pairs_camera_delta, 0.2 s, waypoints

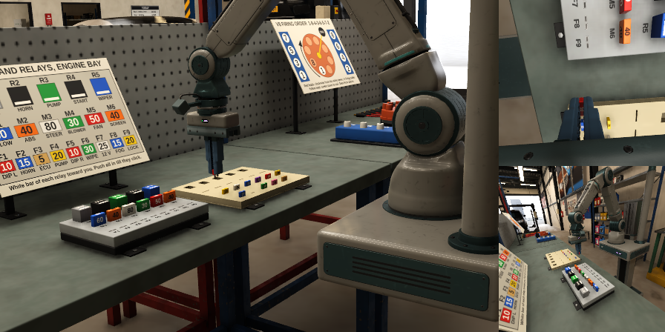R -73 4 1337, 5 98 22, -79 -10 61, 4. Base. Camera 1247, -4 -98 -22

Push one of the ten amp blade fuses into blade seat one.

position x=-36 y=+10 z=-40 rotation rx=+0.0 ry=+0.0 rz=+0.2 grip=-2 | base forward=+0 left=+0 turn_left=+0.0
